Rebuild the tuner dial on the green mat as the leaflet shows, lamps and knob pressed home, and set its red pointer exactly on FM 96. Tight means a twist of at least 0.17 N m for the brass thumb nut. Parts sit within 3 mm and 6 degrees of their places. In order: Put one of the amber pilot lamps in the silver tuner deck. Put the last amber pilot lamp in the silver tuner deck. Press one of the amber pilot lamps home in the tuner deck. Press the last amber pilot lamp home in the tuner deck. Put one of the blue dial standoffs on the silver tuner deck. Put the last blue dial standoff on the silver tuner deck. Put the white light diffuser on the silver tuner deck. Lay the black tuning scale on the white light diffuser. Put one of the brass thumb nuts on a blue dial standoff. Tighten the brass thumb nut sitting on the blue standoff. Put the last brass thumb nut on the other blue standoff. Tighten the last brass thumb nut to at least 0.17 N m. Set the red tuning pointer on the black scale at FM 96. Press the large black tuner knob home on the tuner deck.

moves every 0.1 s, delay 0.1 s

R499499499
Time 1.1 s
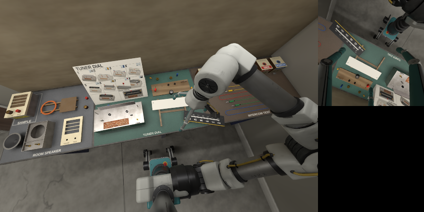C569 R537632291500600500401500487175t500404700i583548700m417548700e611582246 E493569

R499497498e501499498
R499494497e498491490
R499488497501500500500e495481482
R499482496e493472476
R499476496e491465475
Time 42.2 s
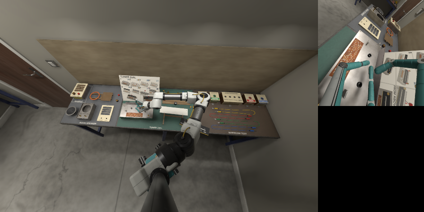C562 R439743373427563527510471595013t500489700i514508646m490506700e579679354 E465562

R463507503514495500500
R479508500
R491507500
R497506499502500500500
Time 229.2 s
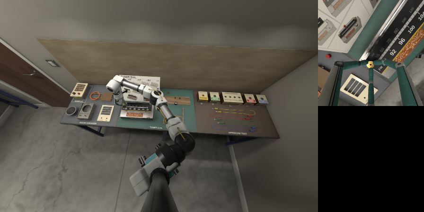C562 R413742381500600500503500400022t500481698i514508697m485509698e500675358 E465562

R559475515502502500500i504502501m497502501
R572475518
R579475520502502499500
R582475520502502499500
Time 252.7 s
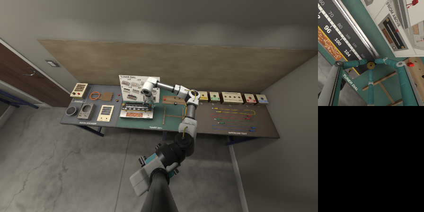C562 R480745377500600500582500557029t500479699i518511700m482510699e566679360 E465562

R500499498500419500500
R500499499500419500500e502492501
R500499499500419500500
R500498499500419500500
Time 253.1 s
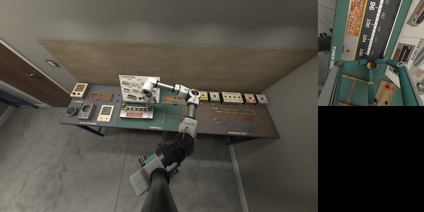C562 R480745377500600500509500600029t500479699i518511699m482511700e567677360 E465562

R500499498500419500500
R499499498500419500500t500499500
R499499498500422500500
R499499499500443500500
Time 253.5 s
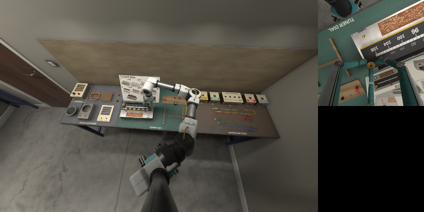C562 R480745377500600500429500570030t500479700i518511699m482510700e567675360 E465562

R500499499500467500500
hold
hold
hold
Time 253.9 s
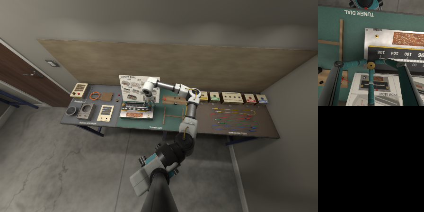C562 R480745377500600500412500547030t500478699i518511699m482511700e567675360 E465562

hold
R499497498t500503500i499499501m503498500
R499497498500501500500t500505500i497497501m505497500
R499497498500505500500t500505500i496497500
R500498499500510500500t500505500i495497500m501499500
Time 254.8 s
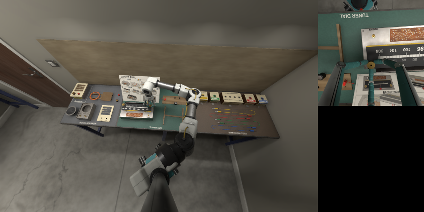C562 R480745377500600500426500568020t500484699i515507700m487509700e567676360 E465562

R499498498500572500500m516489493
R499498498500576500500
R500498498500578500500m515488493
R499498498500578500500e502501499
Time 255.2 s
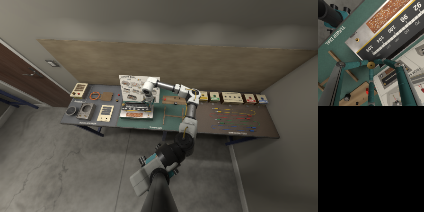C563 R480745377500600500493500600019t500484699i514507699m487509700e567677360 E465562

R500498498500579500500
R500498498500579500500
R500498498500579500500
R500498498500579500500
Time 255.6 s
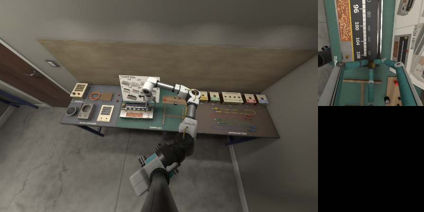C563 R480745377500600500563500578019t500484699i514508699m487508700e567678360 E465562

R500498498500579499500
R500498498500579499500
R500498499500578500500
R500498498500578500500
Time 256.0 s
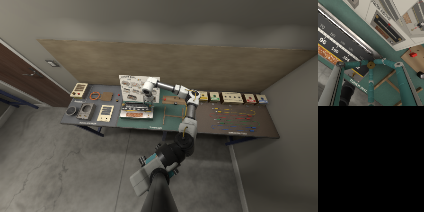C563 R480745377500600500600500492019t500484699i514507699m487508699e567680359 E465562

R500497498500578500500
R499498498500579500500i482494493
R499498498500579499500
R500497498500579499500
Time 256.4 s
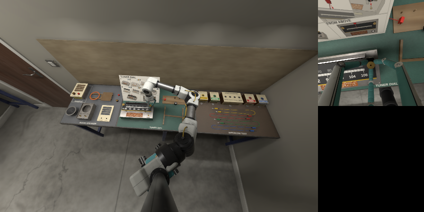C563 R480745377500600500560500420019t500484699i514508699m486508699e566682359 E465562

R500498498500579500500
R500498498500579500500
R500497498500579500500i483492494e501503499
R499497498500579500500
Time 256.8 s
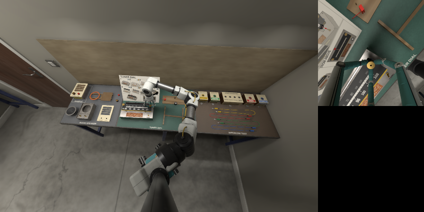C563 R480745377500600500478500402019t500484699i513508699m486508699e566684358 E465562

R499497498500579499500
R499498498500579500500
R500498499500579500500
R500497499500575500500
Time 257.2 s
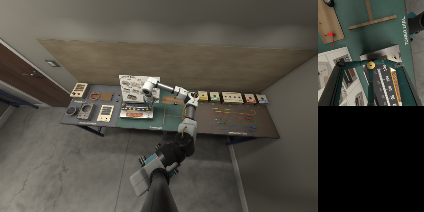C563 R480745376500600500412500453019t500484699i513508699m486508699e566686358 E465562

R500497498500555500500
hold
hold
Ri484492493m517490493
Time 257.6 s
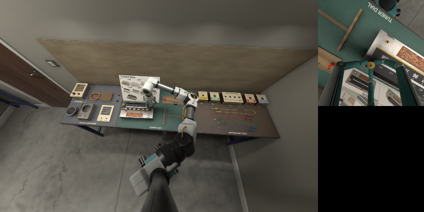C563 R480745376500600500400500508019t500484699i514508699m486508699e565687357 E465562

hold
hold
R500497498500493500500t500509497i488494495m513492495
R500497498500482500500t500503499i496498499m504497499
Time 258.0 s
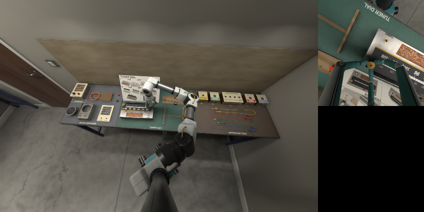C563 R480745376500600500400500509019t500484699i514508699m486508700e565687357 E465562

R499497498500462500500t500499500i501500500m499500500
R499498499500443500500t500499500i501500500m499501500
R499498499500429500500t500498500i502500500
R500499499500422500500t500498500i502501500m499502500
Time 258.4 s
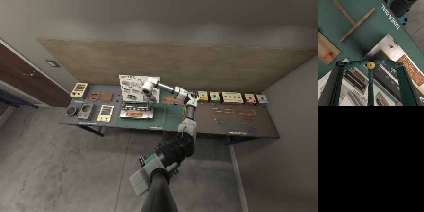C562 R480744377500600500409500458024t500482699i515509699m484509700e565686358 E465562

R500499498501420500500t500498500i502501500
R500499498501419500500m498501500
R500499498501419500500i501501500
R500499499500419500500i501500500
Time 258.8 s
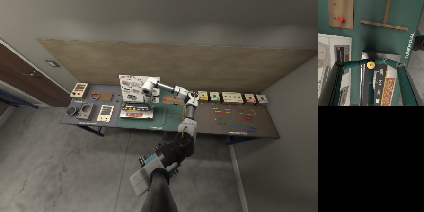C562 R480744377500600500474500403028t500480699i517510700m482510700e566684359 E465562

R500499499500419500500t500499500i501500500
R500499499500419500500
R500499498500419500500
R500498498500419500500
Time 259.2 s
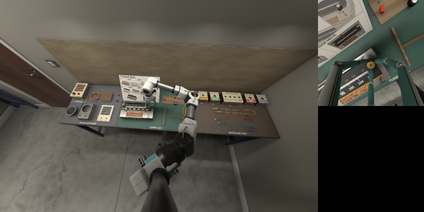C562 R480744377500600500558500419029t500479699i518510700m482510700e566682359 E465562

R500498499500418500500
R499498499500418500500e503491501
R499499499500419500500
R499499498500419501500
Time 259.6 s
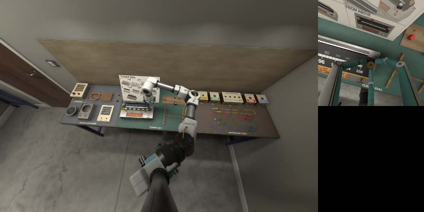C562 R480745377500600500599500483029t500479699i518510700m482510700e566680359 E465562

R500499498500419501500
R500499498500419501500
R500498499500419500500
R500498499500419500500
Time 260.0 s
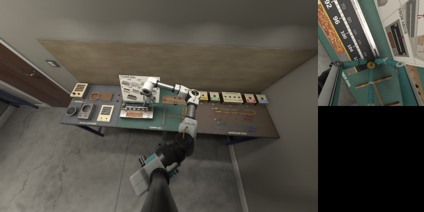C562 R480745377500600500568500573029t500479699i518510700m482510700e566678360 E465562

R500498499500419500500
R500499498500418500500
R500499498500418500500
R500499498500418500500
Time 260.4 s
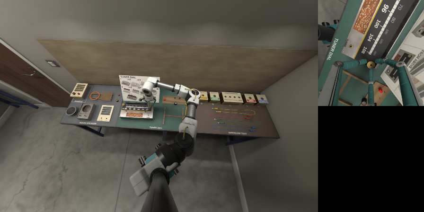C562 R480745377500600500486500599029t500479699i518510699m482510700e567677360 E465562

R499498499500419500500
R499499499500423500500
R500499499500444500500
R500499498500467500500
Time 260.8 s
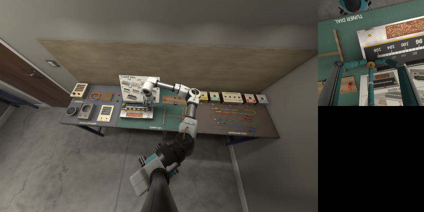C562 R480745377500600500422500563029t500479699i518510699m482510700e566676360 E465562

hold
hold
hold
hold
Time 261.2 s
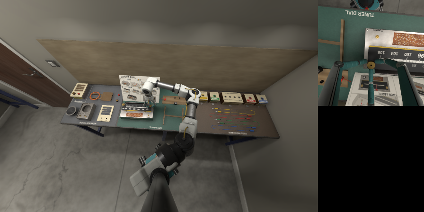C562 R480745377500600500412500547029t500479699i518510699m482510700e567675360 E465562

R499499499t500502500i498499500m503498499
R499500499500502500500t500504500i496498500m505497499
R499500499500505500500t500504500i496498500m505497500
R500500498500510500500t500504500i496498500m504498500
R500499498500521500500t500501500i498499500m502499500
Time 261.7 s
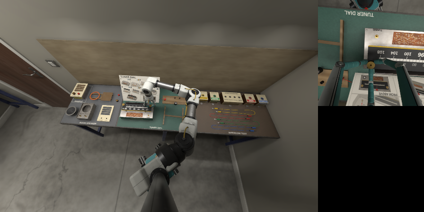C562 R480745377500600500414500551022t500482699i515509700m485508700e566676360 E465562

R500499498500533500500t500507498i490494496m510494496
R500499498500549500500t500514495i481489492m519488492e503500499
R500499498500563500500t500519493i475487489m524484489
R500499498500572500500t500512496i483492494m516488493
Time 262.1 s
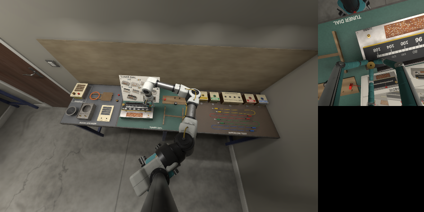C563 R480745377500600500445500584019t500484699i514507699m487509699e567676360 E465562

R499499498501576500500
R499498498500578500500i483493493
R499498498500578500500
R500498498500579500500
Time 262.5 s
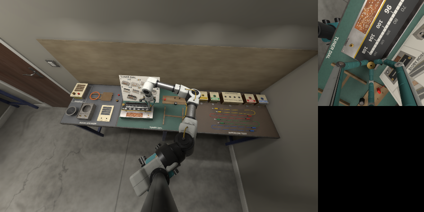C563 R480745377500600500525500597019t500484699i514508699m486509699e567677360 E465562

R500499498500579500500
R500498498500579500500
R500498498500579500500
R500498498500579500500
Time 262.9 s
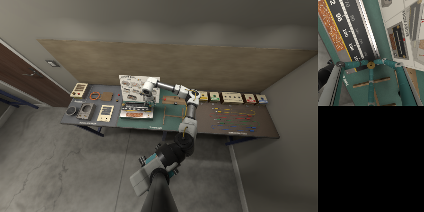C563 R480745377500600500590500544019t500484699i514508699m487509699e567679359 E465562

R499498498500579499500
R499498498500579499500e500501500
R499498498500578500500t500512496i481493493m516487492
R500498498500578500500t500514495i478491492m519485491
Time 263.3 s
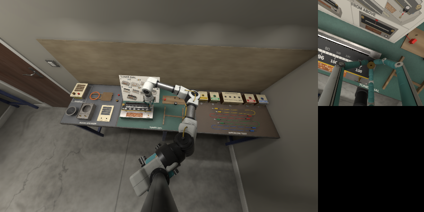C563 R480745377500600500592500461019t500484699i514508699m487508699e566680359 E465562

R500498498500579500500t500511497i482493494m515487493
R499498498500579500500t500512496i481492493m516487492
R499498498500579499500t500511496i483493494m516488493
R499498498500579499500m516489493
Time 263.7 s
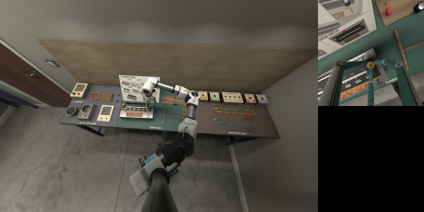C563 R480745377500600500531500405019t500484699i513508699m486507699e566682359 E465562

R499498499500579500500
R499498499500579500500
R500498498500579500500t500514496i481492493m518487492
R499498498500579499500t500515495i478490492m521486491
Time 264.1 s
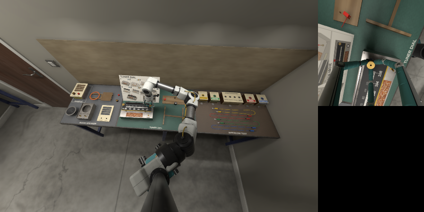C563 R480745377500600500448499415019t500484698i513508699m486507699e566684358 E465562

R499498499500579499500t500511497i483493494m516489493
R500498499500578500500
R500498499500574500500
R500498498500555500500t500512496
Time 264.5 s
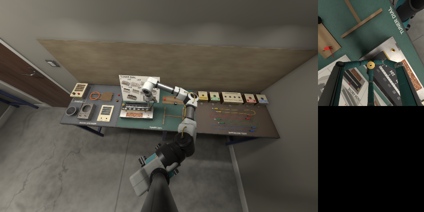C562 R480745377500600500402500482019t500484699i513508699m486507699e565687358 E465562

hold
hold
hold
hold
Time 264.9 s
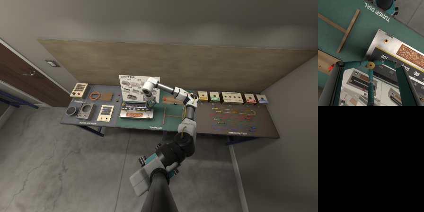C563 R480745377500600500400500510019t500484698i513508699m486508699e565688357 E465562

hold
R500498499501493500500t500509498i488494496m513491495
R500498499501482500500t500503500i496498499m504497499
R500498499500462500500t500499500i501500500m500501500
R500498499500443500500i501500500m499501500
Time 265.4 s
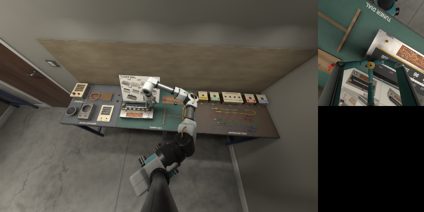C562 R480745377500600500400500499021t500483699i513509699m485507700e565687358 E465562

R500499499500429500500t500498499i502500499m499501499
R499499498500422500500t500498500i501500500m499501500
R500499498500420500500m499501500
R500499498500419500500t500501500
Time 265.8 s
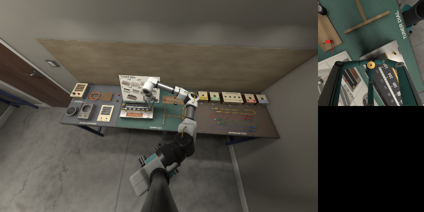C562 R480745377500600500427500432025t500481699i516510699m483508699e565685358 E465562

R500498499501419500500t500500501i502501500m499502500
R500499498501419500500t500499500
R499499498501419500500m499501500
R500499498500419500500t500499500i501500500
